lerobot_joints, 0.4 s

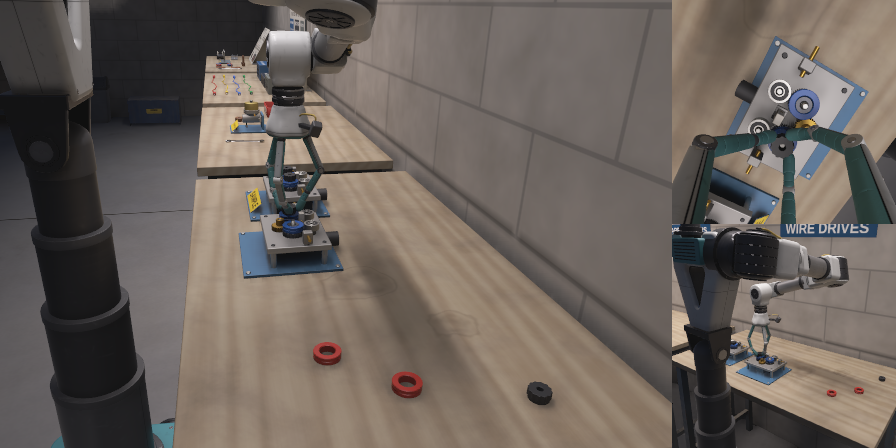R joints 82 6 -108 94 -100 72 87, 372 119 908, 0 0 -100, -100 -5 0, 21, tips 0 -17 199, 13 2 198, -14 16 200. Torso joints 487. Base. Camera 308 -872 1281, 15 91 -38, 99 -15 2
{"j1.pos": 82.4, "j2.pos": 6.4, "j3.pos": -107.9, "j4.pos": 93.5, "j5.pos": -99.5, "j6.pos": 72.1, "j7.pos": 87.2, "grip.pos": 12, "thumb_x.pos": 0.0, "thumb_y.pos": -16.7, "thumb_z.pos": 198.7, "index_x.pos": 12.9, "index_y.pos": 1.7, "index_z.pos": 197.8, "middle_x.pos": -14.1, "middle_y.pos": 15.7, "middle_z.pos": 199.8, "t1.pos": 486.9, "forward.pos": 0.0, "left.pos": 0.0, "turn_left.pos": 0.0}

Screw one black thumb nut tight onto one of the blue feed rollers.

{"j1.pos": 86.2, "j2.pos": 11.0, "j3.pos": -106.6, "j4.pos": 102.6, "j5.pos": -103.6, "j6.pos": 70.3, "j7.pos": 90.7, "grip.pos": 15, "thumb_x.pos": 0.0, "thumb_y.pos": -19.7, "thumb_z.pos": 198.7, "index_x.pos": 14.8, "index_y.pos": 3.7, "index_z.pos": 197.5, "middle_x.pos": -17.6, "middle_y.pos": 16.8, "middle_z.pos": 200.0, "t1.pos": 487.0, "forward.pos": 0.0, "left.pos": 0.1, "turn_left.pos": 0.0}
